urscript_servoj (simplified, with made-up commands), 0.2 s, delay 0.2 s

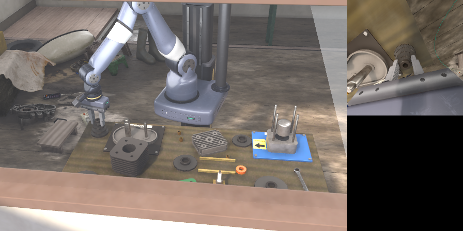R joints 36 37 96 -1 48 -35, 400 -246 59, -1 0 -100, 0 -100 0, 34. Torso joints 504. Base. Camera 1474 539 961, -76 -32 -56, -37 93 -2
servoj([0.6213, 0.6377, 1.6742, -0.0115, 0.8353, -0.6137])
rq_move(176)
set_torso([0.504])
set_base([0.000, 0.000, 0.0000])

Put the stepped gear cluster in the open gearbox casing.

servoj([0.6162, 0.5132, 1.6303, -0.0103, 1.0029, -0.6112])
rq_move(252)
